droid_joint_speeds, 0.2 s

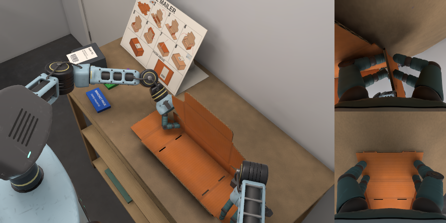R joints 80 49 -88 88 -96 84 36, 520 -255 16, 0 0 -100, -100 -6 0, 98, tips 18 -57 131, 19 57 131, -19 61 131, -19 -58 131. L joints 70 42 -82 74 -57 51 -6, 576 97 31, 14 -76 -64, 92 -14 37, 9, tips 19 12 109, 19 -13 110, -19 -12 109, -19 12 108. Torso joints 677. Base. Camera 83 -454 1018, 39 50 -77, 79 -61 0

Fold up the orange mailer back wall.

[0.00, 0.00, 0.00, 0.00, 0.00, 0.00, 0.00, 0.09, 0.000, 0.000, 0.000, 0.000, 0.005, 0.001, 0.000, -0.006, 0.000, 0.000, -0.005, 0.001, -0.02, 0.10, 0.02, 0.24, -0.31, -0.04, -0.80, 0.93, 0.000, 0.000, 0.000, 0.000, 0.000, 0.000, 0.000, 0.000, 0.000, 0.000, 0.000, 0.000, 0.000, 0.000, 0.000, 0.00]
